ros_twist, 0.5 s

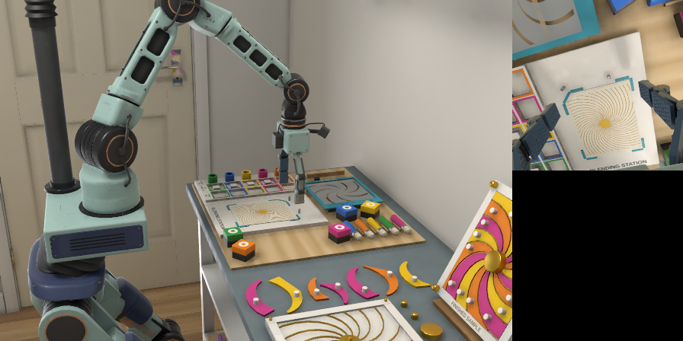R 499 80 80, 0 3 -100, 0 -100 -3, 121. Base. Camera -2 -1375 747, 25 90 -37, 96 -27 0

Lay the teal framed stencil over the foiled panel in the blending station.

twist: {linear: {x: 0.267, y: -0.023, z: 0.033}, angular: {x: 0.08, y: 0.01, z: 0.03}}
gripper: {position: 0.045}
cmd_vel: {linear: {x: 0.000, y: 0.000}, angular: {z: 0.000}}
